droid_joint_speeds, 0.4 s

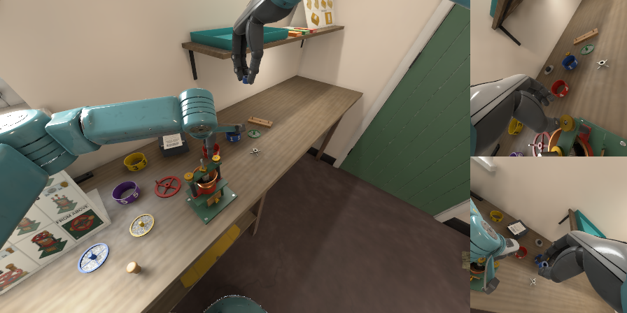R joints 129 22 -86 84 94 -77 37, 536 -27 405, 0 0 -100, 87 50 0, 10, tips 15 35 125, 24 60 125, 6 59 125. L joints 97 25 -86 105 51 -96 91, 543 83 175, 0 0 -100, -97 -25 0, 37, tips 13 -20 124, 24 -72 125, 6 -72 126. Torso joints 265. Base. Head 0 45. Camera 166 1 522, 71 0 -71, 0 -100 0

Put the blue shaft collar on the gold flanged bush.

[0.00, 0.00, 0.00, 0.00, 0.00, 0.00, 0.00, 1.00, -0.002, 0.001, 0.000, 0.000, 0.000, 0.000, 0.000, 0.000, 0.000, 0.00, -0.14, 0.01, -0.15, -0.01, 0.00, -0.01, 0.65, 0.005, -0.003, 0.000, 0.000, 0.000, 0.000, 0.000, 0.000, 0.000, 0.000, 0.000, 0.000, 0.000, 0.00, 0.00]
